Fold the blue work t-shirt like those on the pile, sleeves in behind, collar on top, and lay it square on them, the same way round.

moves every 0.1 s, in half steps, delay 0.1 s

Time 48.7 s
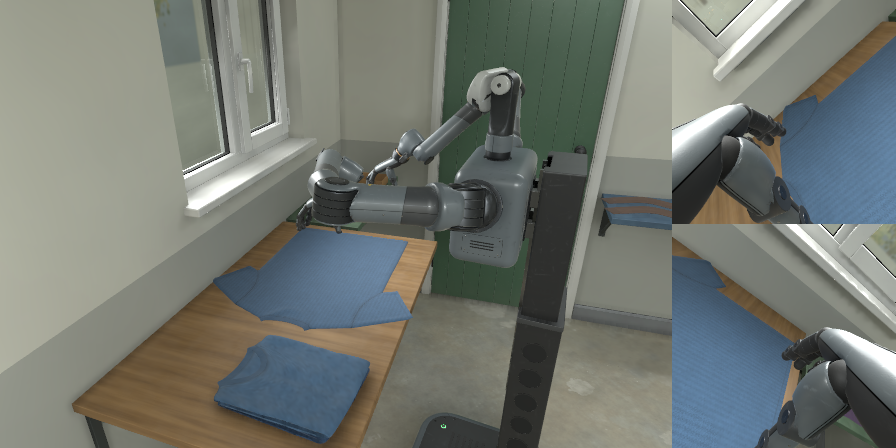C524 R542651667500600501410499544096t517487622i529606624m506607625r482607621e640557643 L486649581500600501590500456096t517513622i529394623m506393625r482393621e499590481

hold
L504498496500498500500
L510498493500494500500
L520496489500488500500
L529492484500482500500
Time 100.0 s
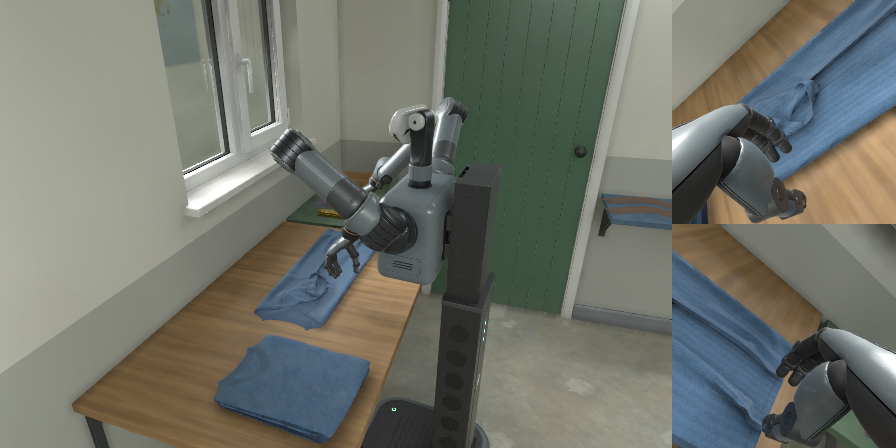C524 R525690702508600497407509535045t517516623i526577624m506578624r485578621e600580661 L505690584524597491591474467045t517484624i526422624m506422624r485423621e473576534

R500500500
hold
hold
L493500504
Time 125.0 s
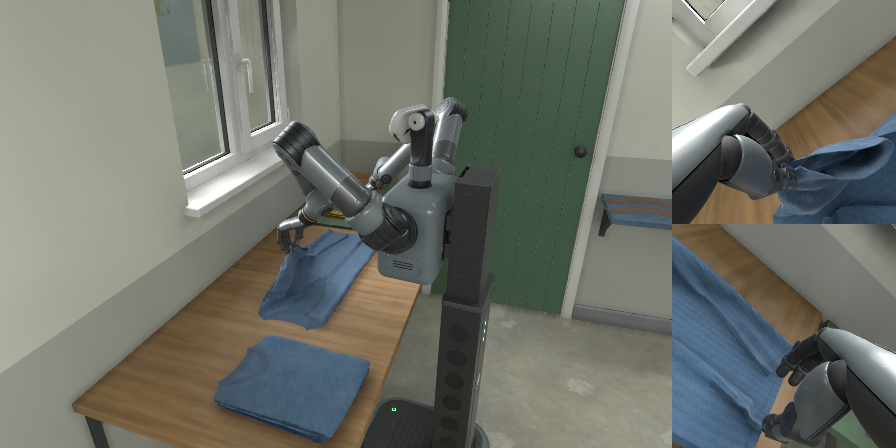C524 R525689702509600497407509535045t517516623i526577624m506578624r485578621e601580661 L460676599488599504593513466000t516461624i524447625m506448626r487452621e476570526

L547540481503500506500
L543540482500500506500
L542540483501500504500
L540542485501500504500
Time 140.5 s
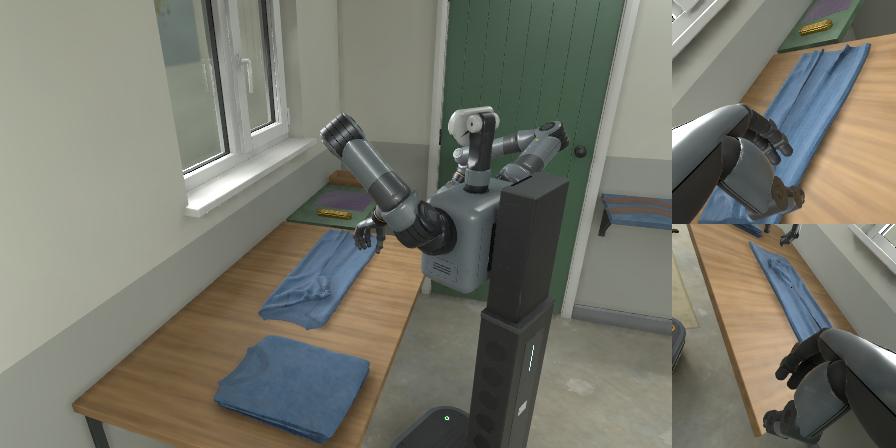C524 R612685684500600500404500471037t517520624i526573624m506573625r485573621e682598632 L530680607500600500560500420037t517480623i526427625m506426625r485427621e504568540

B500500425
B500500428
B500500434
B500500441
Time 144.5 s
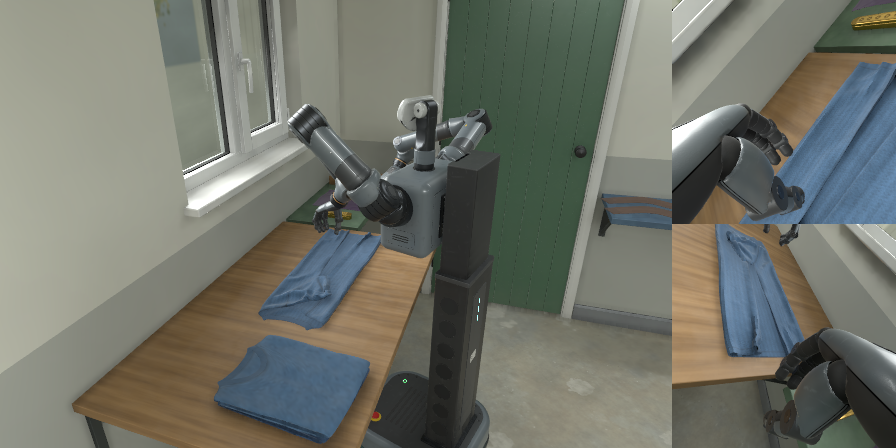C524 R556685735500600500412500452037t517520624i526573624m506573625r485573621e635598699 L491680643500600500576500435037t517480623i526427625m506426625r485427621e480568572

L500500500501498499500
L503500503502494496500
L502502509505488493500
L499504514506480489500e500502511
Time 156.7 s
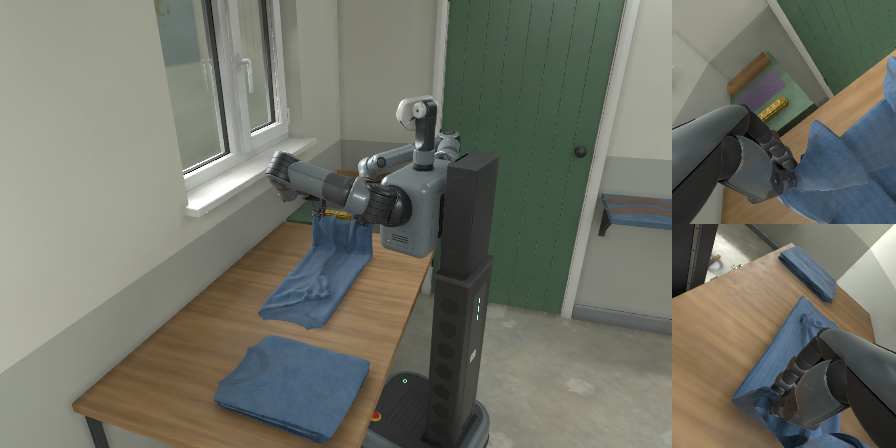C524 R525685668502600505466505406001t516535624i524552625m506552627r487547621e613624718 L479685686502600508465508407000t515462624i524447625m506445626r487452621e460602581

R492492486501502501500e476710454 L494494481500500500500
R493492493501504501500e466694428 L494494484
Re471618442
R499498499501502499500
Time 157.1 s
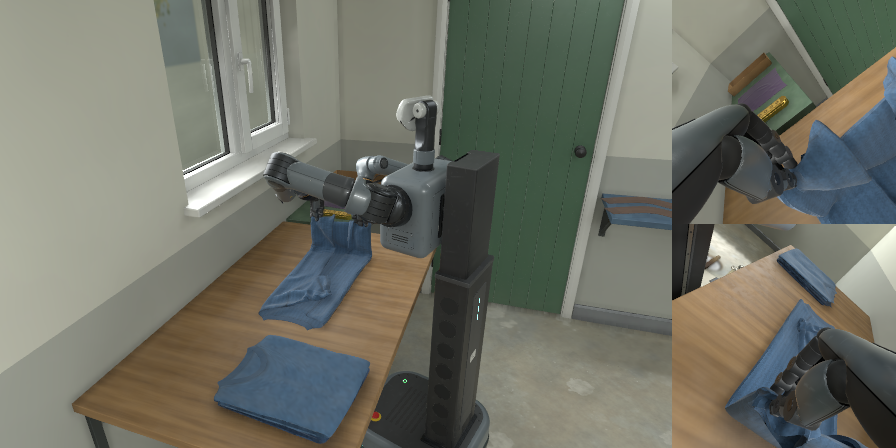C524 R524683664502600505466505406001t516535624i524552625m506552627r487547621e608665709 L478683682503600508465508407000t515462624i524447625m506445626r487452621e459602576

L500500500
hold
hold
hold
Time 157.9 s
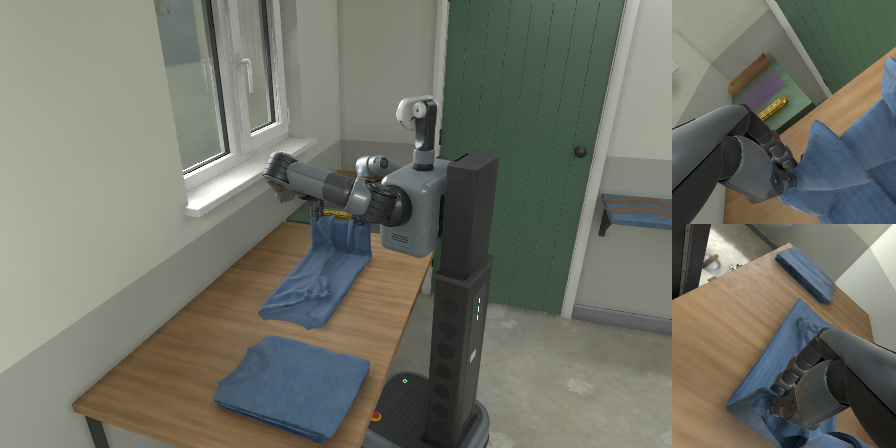C524 R524683664502600505465506406001t516535624i524552625m506552627r487547621e606670706 L478683682503600508465508407000t515462624i524447625m506445626r487452621e459601576

R495494486499500493500 L494494481501500499500
R488490473498500489500 L488490470
R483488461498500486500 L483486458501500499500
R479484451498500486500 L479482445
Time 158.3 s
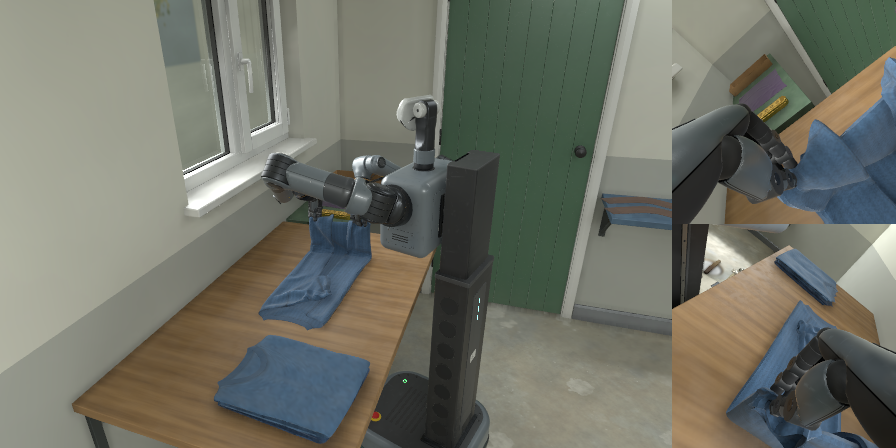C524 R522682660509600504465507406001t516535624i524552625m506552627r487547621e601670707 L476681677503600509465509407000t515462624i524447625m506445626r487452621e458601572

R477482442499502487500 L477482437501500499500
R474484434502502493500 L477484434503500500500
R476484430503500497500e428504487 L476486433503500500500
R476486430 L476488433501500499500
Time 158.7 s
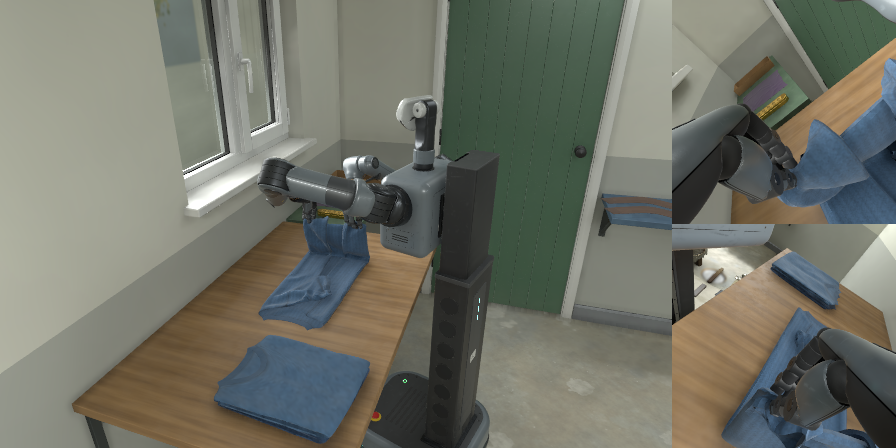C524 R517678647517599505465510407001t516535624i524551625m506552627r487547621e586669707 L471677663503599511466511407000t515462624i524447625m506445626r487452621e458600557

R476490433503500500500 L476490433
R476492433503500500500 L476494433501502499500
R476494430504500502500 L476496433
R476496430506500503500 L476498433501500499500
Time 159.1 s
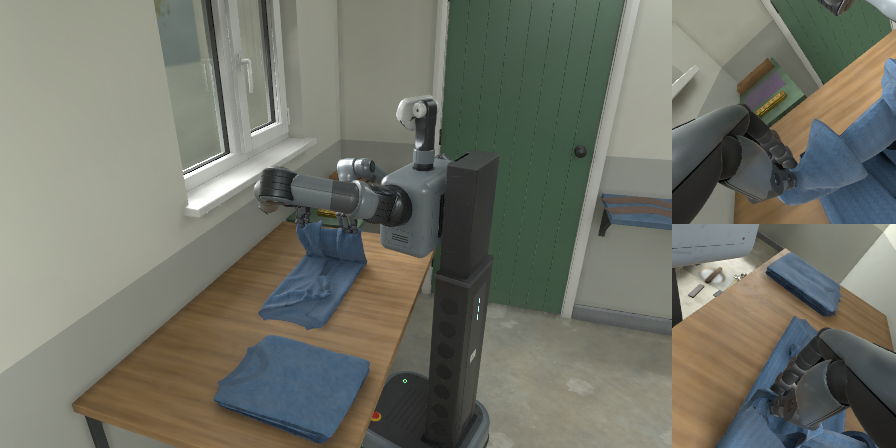C524 R512676631517598507466513407001t516535624i524551625m506552627r487547621e570668704 L465676648504599512465513407000t515462624i524447625m506445626r487452621e460601541

R477498431506500503500 L476498433503500497500t506467484
R477500431505498506500 L476502433
R477502431505498506500 L476504433501500499500
R477506431505498506500 L474506434
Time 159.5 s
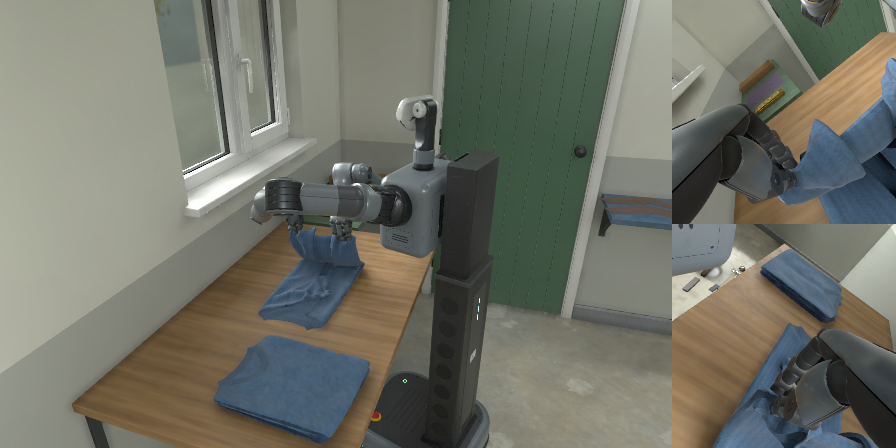C524 R506676616514598513466517407001t516535624i524551625m506552627r487547621e555666697 L460676633505599514465515407000t515462624i524447625m506445626r487452621e466604527

R476508433505500506500 L476508433501500499500
R476510433505500506500 L476510433501500499500
R477514431505498506500 L476514433501500499500
R477516431505498506500e453472464 L476516435501500499500
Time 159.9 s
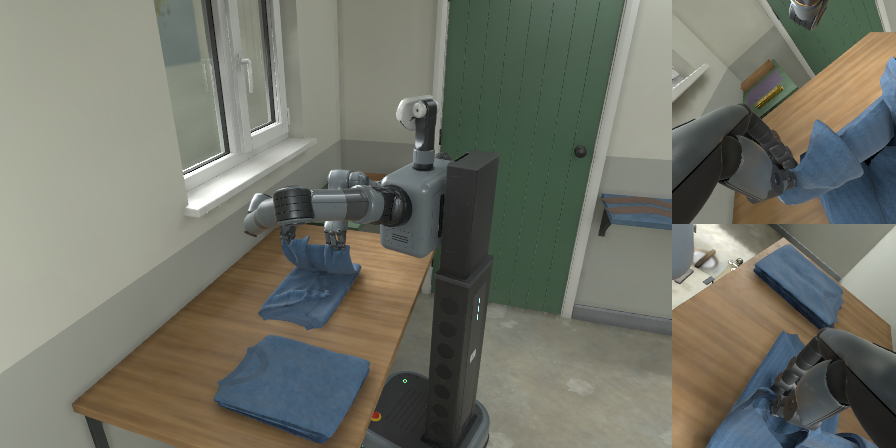C524 R501678601511598518466520408001t515535624i524551625m506552627r487547621e543663688 L454678618506599516466517408000t515462624i524447625m506445626r487452621e473606516

R478518435505498506500e455466466 L477520437501500499500
R479520445e466478463 L479520445501500499500
R483518455503500500500e477492464 L483518455
R490514468 L490514468500500500500
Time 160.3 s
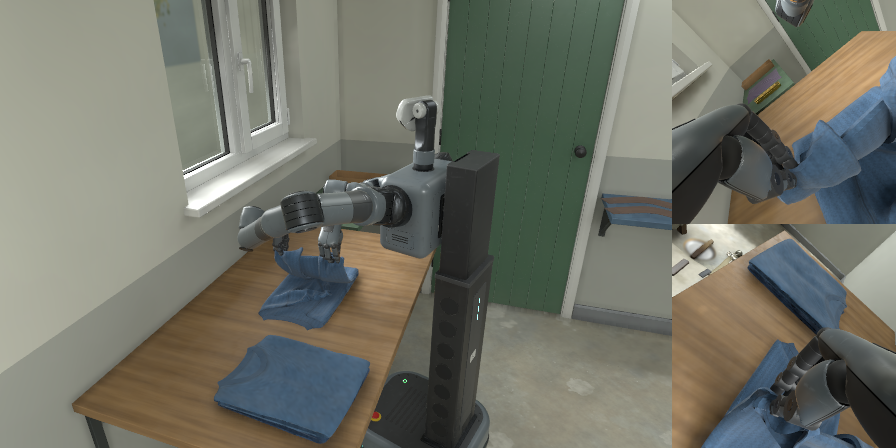C524 R496682588508597522466523409001t515535624i524551625m506552627r487547621e534657679 L449682605507598518466519408000t515462624i524447625m506445626r487452621e479607509

R495510480 L495508480
R498504491 L498504491500500500500
hold
hold
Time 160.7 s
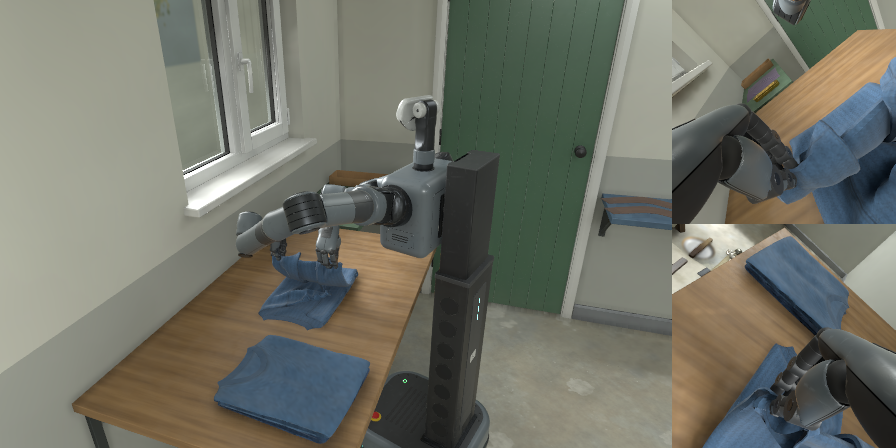C524 R494684584509597522466524409001t515535624i524551625m506552627r487547621e531657675 L448684601507598518466519408000t515462624i524447625m506445626r487452621e480607507

hold
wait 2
R497502494 L497502494
R495506488503500500500 L495506488
R492512480 L492512480501500499500
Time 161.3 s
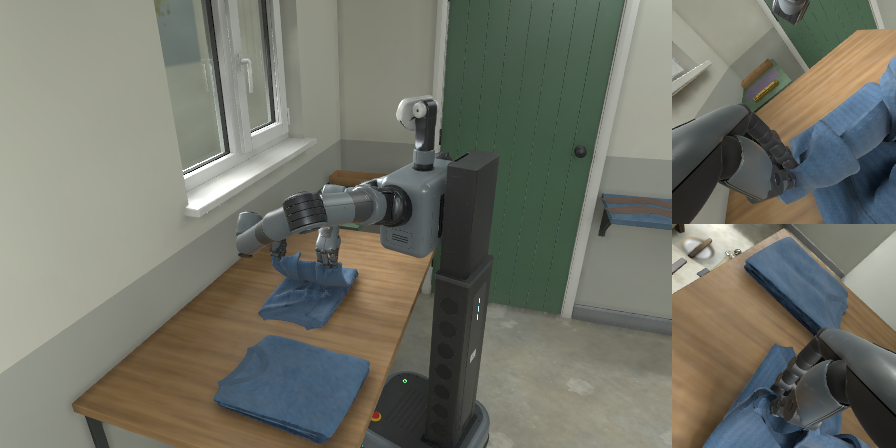C524 R494684584508597522466524409001t515535624i524551625m506552627r487547621e531657675 L448684601507598518466519408000t515462624i524447625m506445626r487452621e480607507

R491518473504500499500 L491518473
R490524466 L490524466503500500500
R487528463503500500500e483484470 L487528463503500500500
R487532463504500499500e477468472 L486532461503500500500
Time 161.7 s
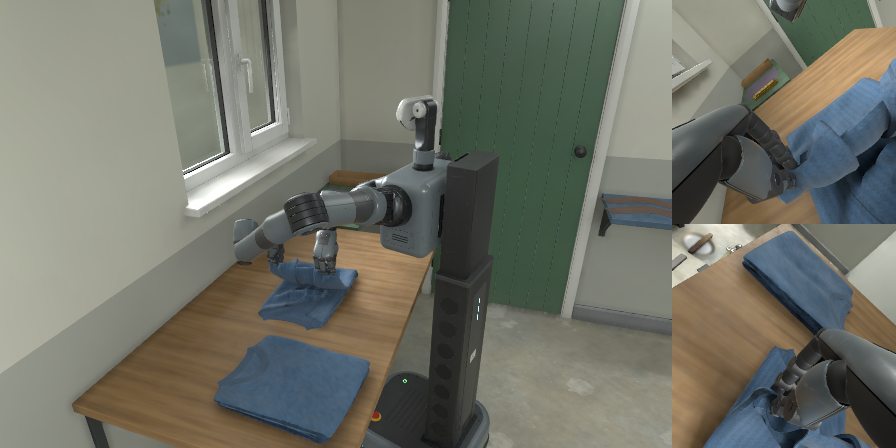C524 R492688578509596525466526410000t515535624i524551625m506552627r487547621e529656669 L446688596507598519466520408000t515462624i524447625m506445626r487452621e481607506

R489534464504500499500e477464472 L486534464501500499500
R489538467504500499500e483468472 L489538467501500499500
R490540471e484470471 L490540471503500500500
R491544476503500500500e487474474 L491542476503500500500
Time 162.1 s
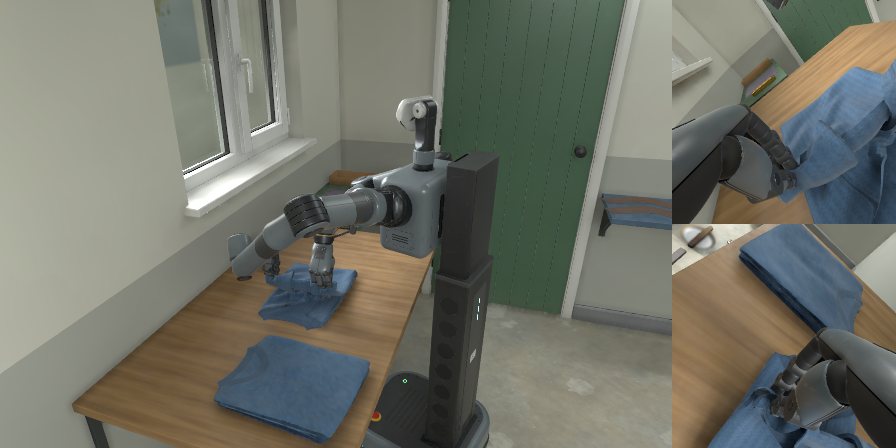C524 R489696570510595528467530411000t515535624i524551625m506552627r487547621e524649662 L443695588508597521466522409000t515462624i524447625m506445626r487452621e481608506

R494546481504500499500e488476473 L495544480501500499500
R496540487503500497500e490476477 L495542486501500499500
R499534493501500499500e491478481 L498536491503500500500
R500526497e493480490 L500526497
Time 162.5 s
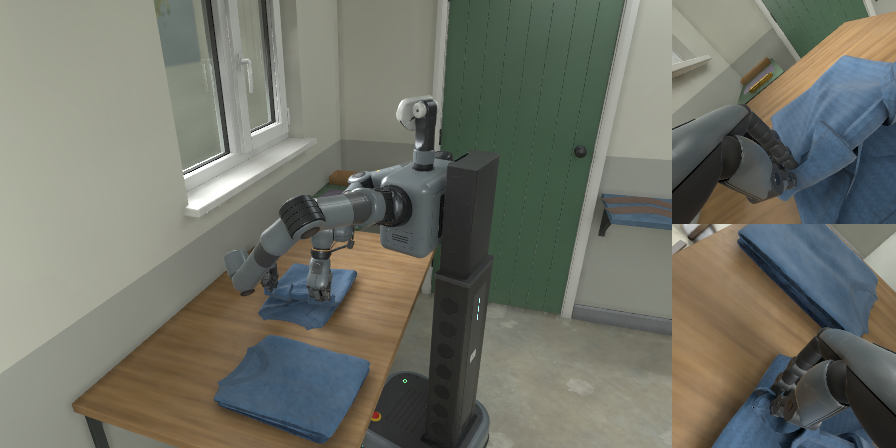C524 R487705566512594531467533412000t515535624i524551625m506552627r487547621e521643656 L441705583509597523466525409000t515462624i524447625m506445626r487452621e478610509

R500516500501500501500e495484491 L500516500
Re497492494 L500508500
R500502500
hold
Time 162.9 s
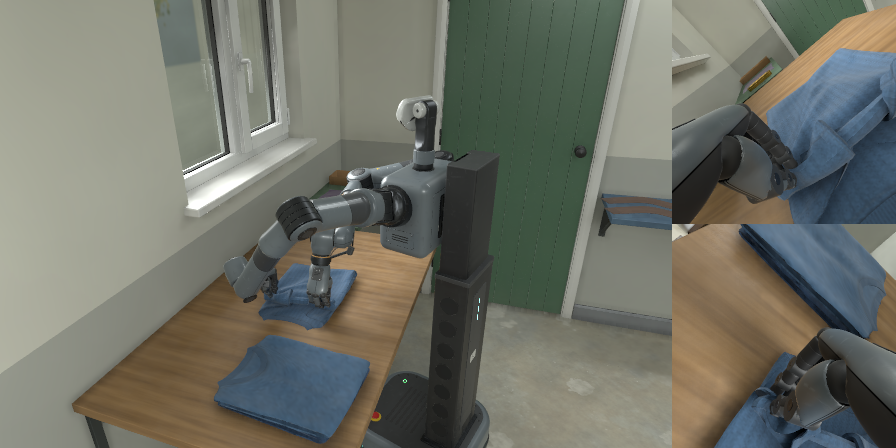C524 R487709566511594532467534412000t515535624i524551625m506552627r487547621e520640654 L441709583509597524466525409000t515462624i524447625m506445626r487452621e476612510

hold
R499502496496500501500e499498501 L501502501497500500500
R498506491491500502500e498494504 L501504501496500501500
R496508490489500502500e498494504 L500506500494500503500
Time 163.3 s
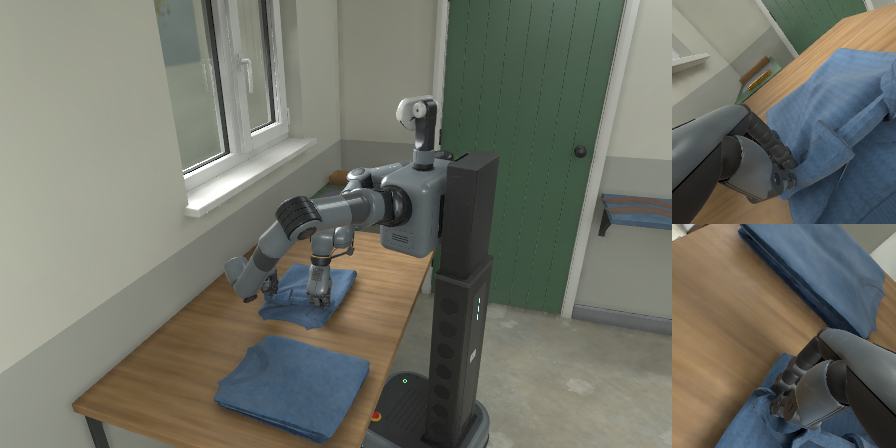C524 R487710565511594531467533412000t515535624i524551625m506552627r487547621e520639655 L441709583508597523466524409000t515462624i524447625m506445626r487452621e476612510

R496506490490500504500e500492506 L500506500494500503500
R499504493494500503500
hold
hold
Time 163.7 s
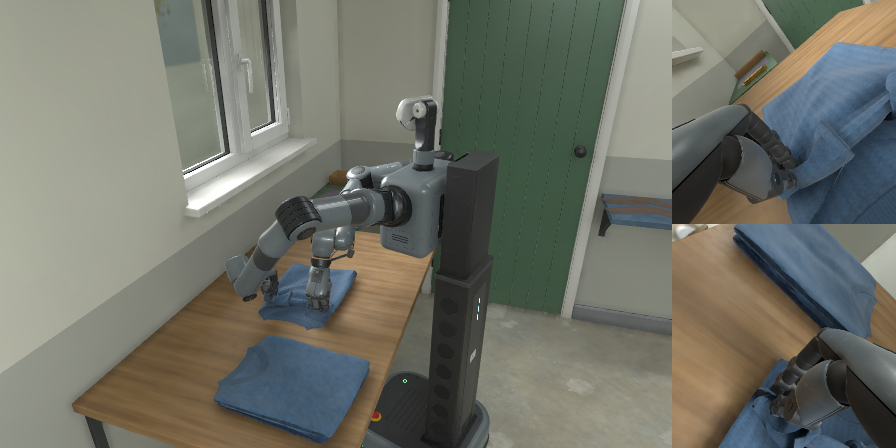C524 R486711563509596525466526410000t515535624i524551625m506552627r487547621e520638655 L441710583507598520466521408000t515462624i524447625m506445626r487452621e476612510

hold
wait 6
R500500500499500501500t505530487i499484493m500490494r500504500 L501500499497500500500t505473487i499515493m500509494r500497501
R499500499496500501500t503510496i500502499m500507499r499514502 Lt503493496i500498499m500495498r499489501
R500500497496500501500t501488499i502521500m500523500r498522501 L500500497496500501500t502516500i502481500m500484499r497472502
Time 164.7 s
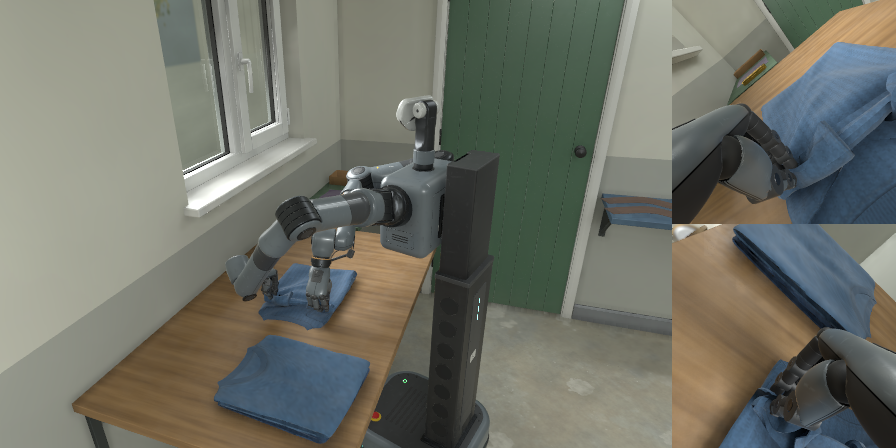C524 R486711563509597524466525409001t515535624i524551625m506552627r487549621e520638656 L441710583507598518466520408000t515462623i524447625m506445626r487451621e476612510

R499500496494500503500t501480500i502525500m500523499r498523500 L499500496493500504500t501524501i502477500m500480500r498473500
R499500496491500502500t501476500i502524498m500518498r499515499 L497498494491500505500t500526500i502478499m500483499
R499500496490500504500t500487500i501512499r499509499 L497498494490500504500t500514500i501489499m500490499r499493498
R497500494490500504500t500496500i500503500m500503499r499506499 L497498494490500504500t500504500i500496500
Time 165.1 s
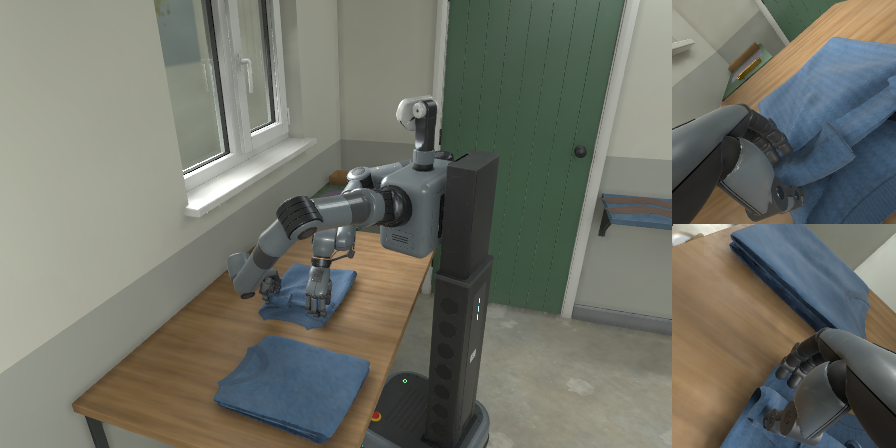C524 R486711562507598519466520408043t517517623i526577624m506576625r485573622e521640657 L440710581504599513465514407043t517484623i526424624m506424625r485423622e477611510

R497500494490500504500 L496500493490500504500t500499500m500499500
R499500493490500504500 L496500493490500504500t500498500
R499500496490500504500t500501500i500499500 L497500494490500504500i500501500
R499500496490500504500 L499498496491500502500
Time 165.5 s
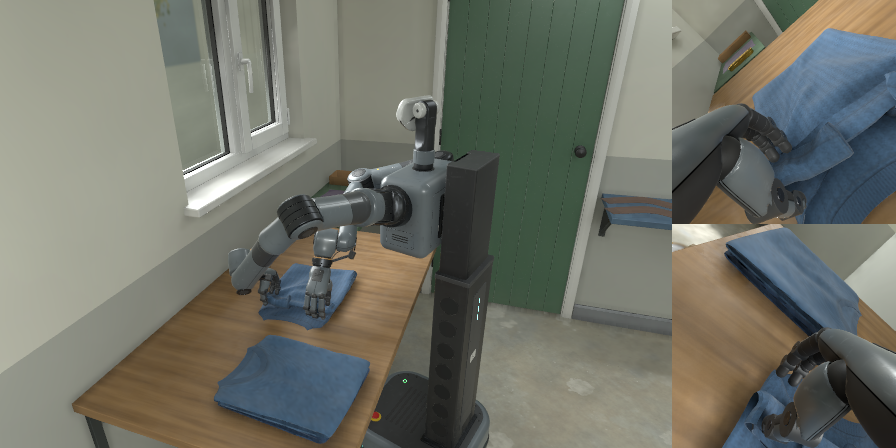C524 R485711560504599511465512407046t517515624i526578625m506578624r485578621e521642660 L439710580502600505465506406046t517484623i526422625m506422624r485422621e477610509

R499498496491500502500 L499498496493500501500
R500498497494500503500 L499500496494500503500
R499500499496500501500 L500500497496500501500
hold
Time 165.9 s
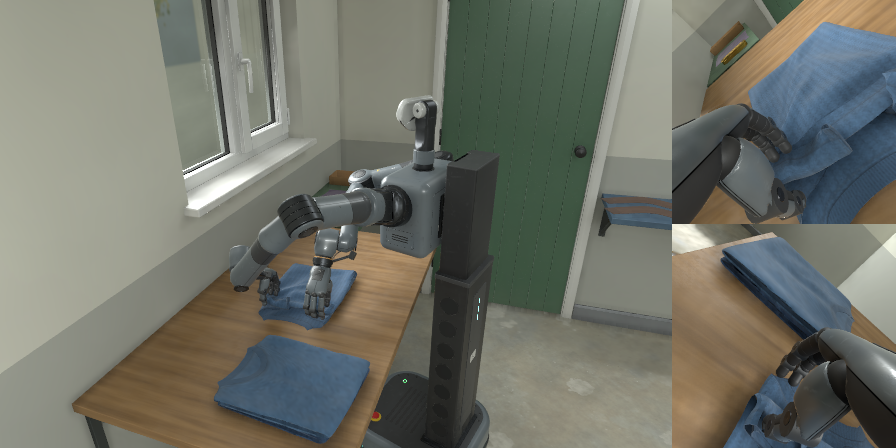C524 R485711559502600505465506406045t517516623i526577625m506578624r485578621e522644662 L439710578500600500465500406045t517484623i526423625m506422624r485422621e477610509

R500500500
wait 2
R499500499499500501500 L500500497
R497500497 L502500493499500501500
R496500496496500501500 L502500487
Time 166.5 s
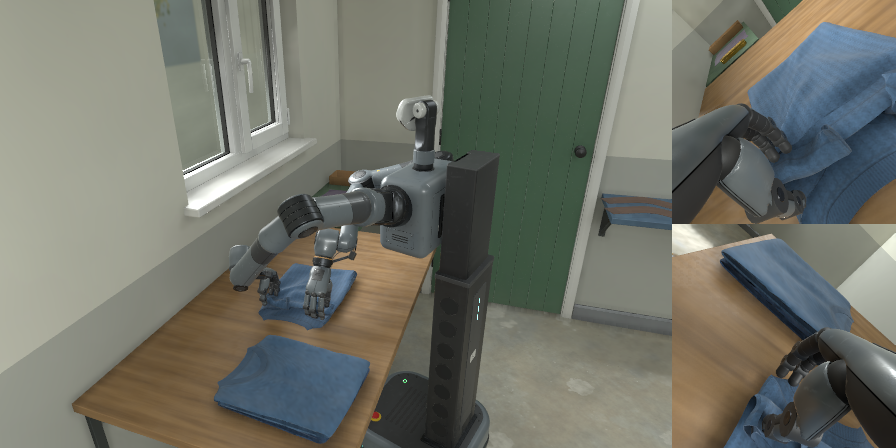C524 R485711559502600504465505406045t517516623i526577625m506578624r485578621e523644662 L439710578500600500465500406045t517484623i526423625m506422624r485422621e477610509

R495500491491500502500 L501500483496500501500
R493500487490500504500 L498500477494500503500
R492500486490500504500 L495498474494500503500
R491500481490500504500 L495498472
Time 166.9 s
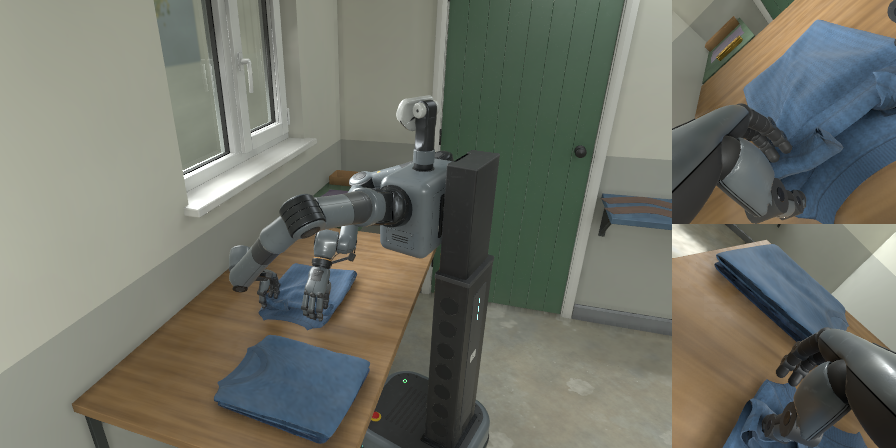C524 R483711557500600499465499406045t517516623i526577625m506578624r485578621e523646662 L439710574499600497465497406045t517484623i526423625m506422624r485422621e479609508

R491500478490500504500 L495498472497500500500
R488500473490500504500 L494498470
R488498470491500502500 L491498470
R490496471493500504500 L492496477
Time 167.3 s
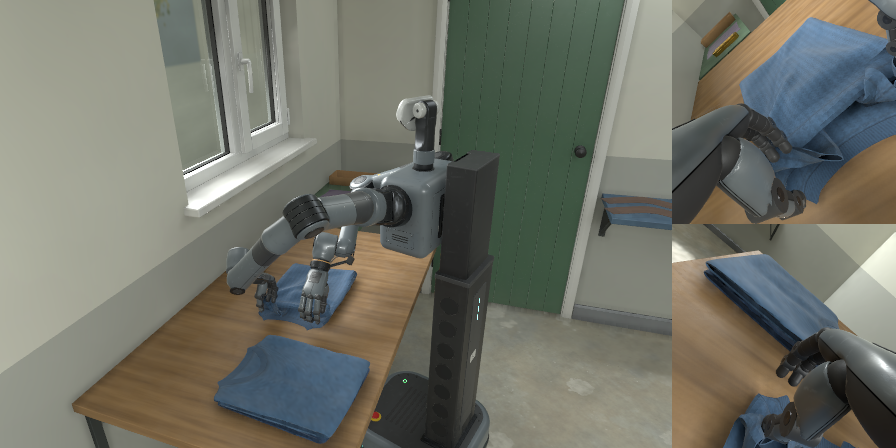C524 R481711552497600492465491407045t517516623i526577625m506578624r485578621e524649660 L438710568498600495465494406045t517484623i526423625m506422624r485422621e481609506

R492494477493500504500 L494492484501500499500
R496488487e496490493 L496488490503500500500
R497482494e492472500 L499482493504500499500
R500474497e489460502 L499476496
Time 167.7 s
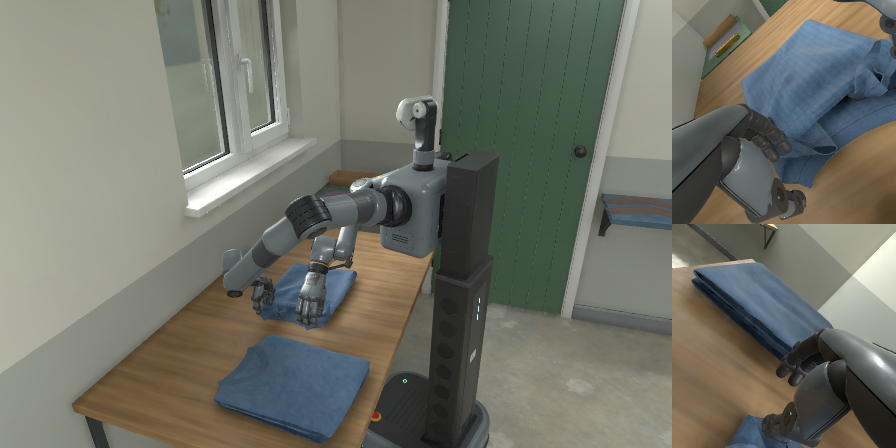C524 R479710546495599487466487407045t517516623i526577625m506578624r485578621e523649657 L436709564498600496465496406045t517484623i526423625m506422624r485422621e483608505

R499470499e487454501 L497470494503500497500
R499468499e489454500 L497470497
R501470499e492462500 L499474499503500500500
R501476501e496472504 L500480500
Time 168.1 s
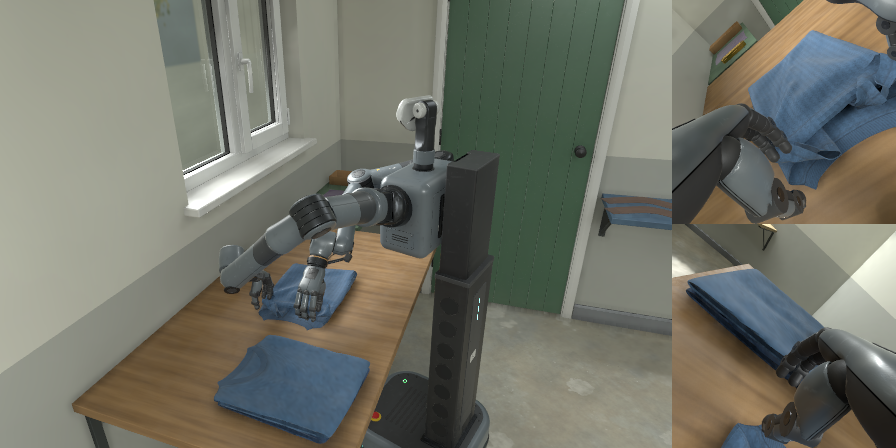C524 R479704546495599487466486407045t517516623i526577625m506578624r485578621e521640656 L436703563500600498465498406045t517484623i526423625m506422624r485422621e486608503

R501482501e496476501 L501486501501500499500
Re497482500 L500492500
hold
hold
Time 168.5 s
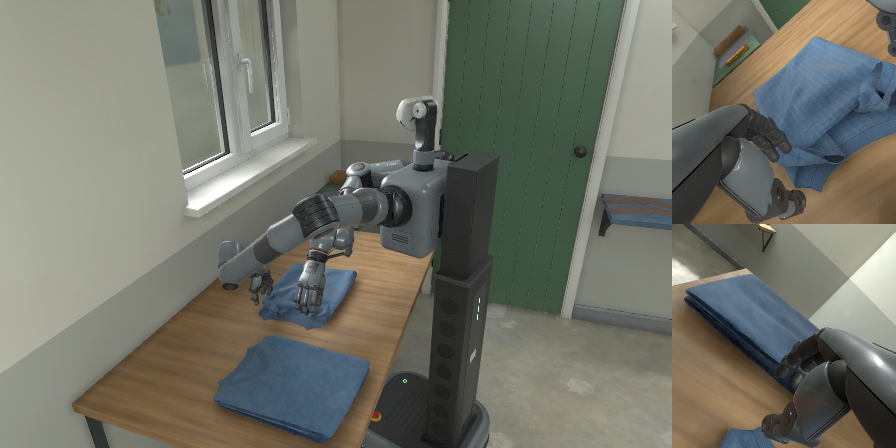C524 R479700546495599487466486407045t517516623i526577625m506578624r485578621e520635657 L436699563500600500465500406045t517484623i526423625m506422624r485422621e487607502

hold
R504496510 L504496510
R509492522 L509494522499500501500
R514488536497500500500 L513490537497500503500
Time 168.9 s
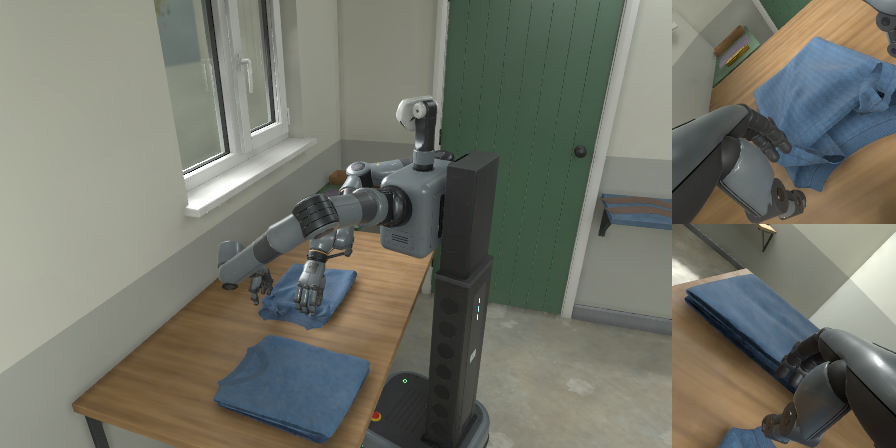C524 R479700547495599487466486407045t517516623i526577625m506578624r485578621e520635657 L436699563500600500465500406045t517484623i526423625m506422624r485422621e487607502

R518484552 L515484552496500501500
R524482567 L520480566494500503500
R530482576499500501500 L523482574494500503500
R532486582497500500500 L527484579493500501500
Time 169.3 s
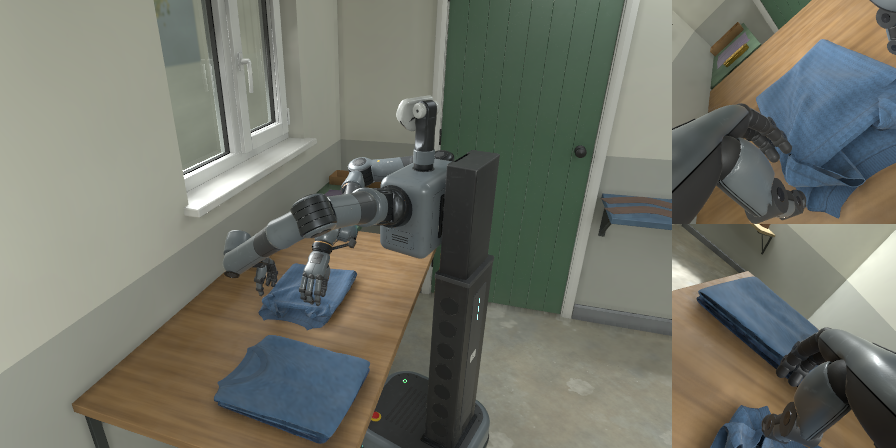C524 R483696557495599486466485407045t517516623i526577625m506578624r485578621e522633670 L439696574498600496465496406045t517484623i526423625m506422624r485422621e486607503

R532488582497500500500 L527488579493500501500
R531492580 L527492579494500503500
R531498580497500500500 L524496579493500504500
R531502580 L525500577493500504500e457494545
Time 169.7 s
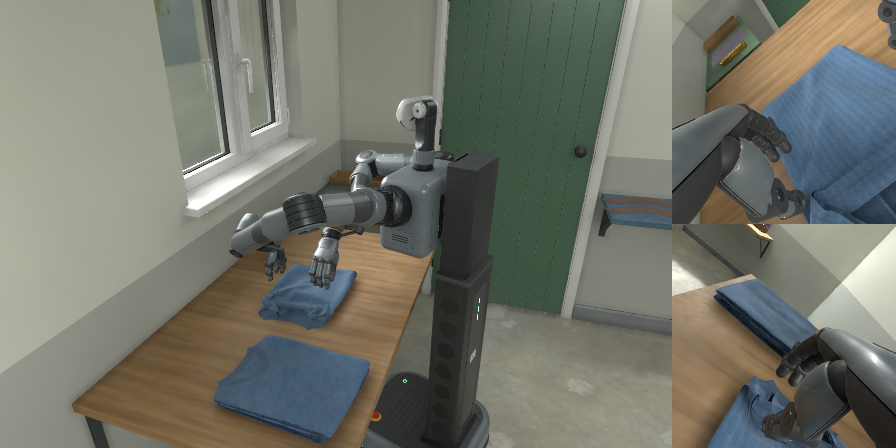C524 R490693575493598484465483408045t517516623i526577625m506578624r485578621e531632688 L445693591497600491465490407045t517484623i526423625m506422624r485422621e479607509

R531504583497498500500 L527502579494500503500e456494552
R531506583496498501500 L527502579494500503500
R531508580e562468555 L527508576494500503500
R531510580497500500500 L525510577493500504500
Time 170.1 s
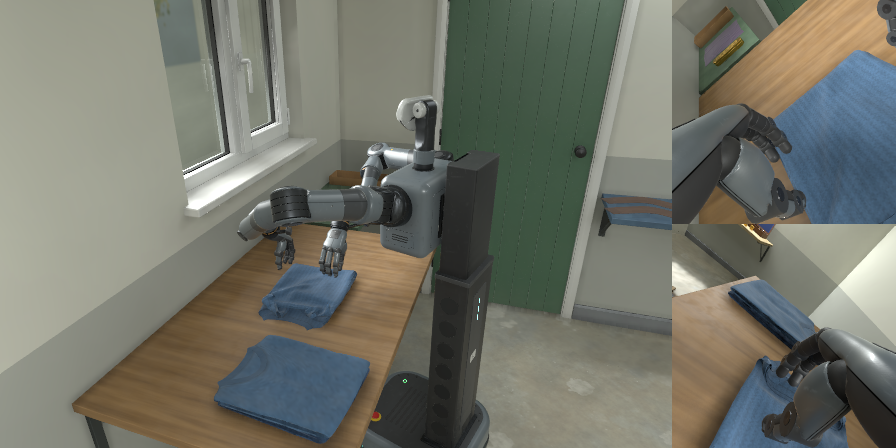C524 R497694593493598481466479408045t517516623i526577625m506578624r485578621e544629703 L451694608495599485466484407045t517484623i526423625m506422624r485422621e469607520

R528512580497500500500 L525512577493500504500
R529516582496500501500 L527516579494500503500
R529518579 L525518575494500503500
R527520568497500500500e510392488 L523518566494500503500
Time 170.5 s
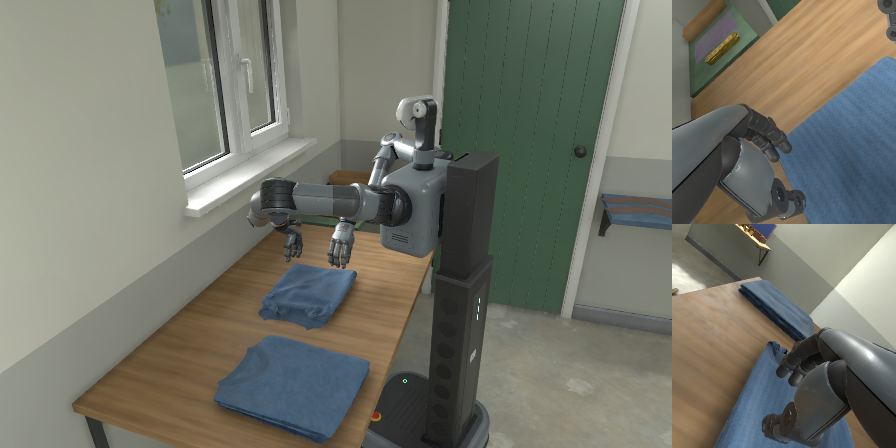C524 R503697611491597478466476409045t517516623i526577625m506578624r485578621e558620713 L457697625493598480466478408045t517484623i526423625m506422624r485422621e460606537

R521518555e475366452 L518516554496500501500
R514514542e472400452 L513514537497500503500
R509510527500500500500 L508508523
R507506513 L505504512
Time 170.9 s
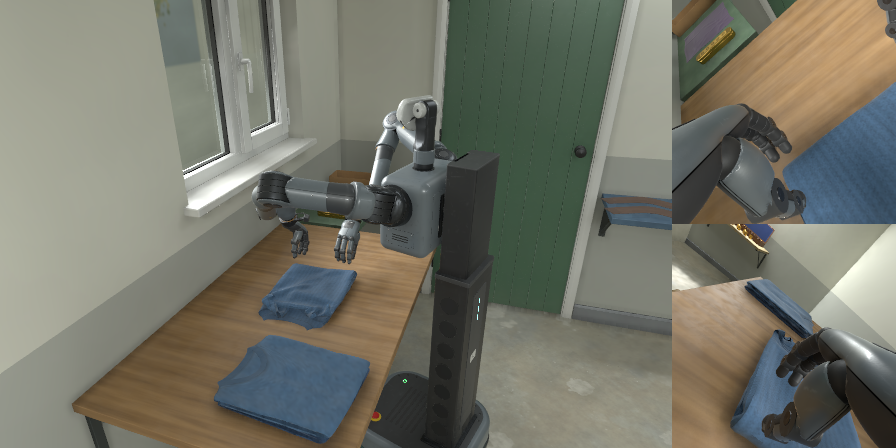C524 R508700624491597476466474410045t517516623i526577625m506578624r485578621e558598707 L461700638491597475467474409045t517484623i526423625m506422624r485422621e456607552

R503502506
R500500500501500499500
L499500499
hold
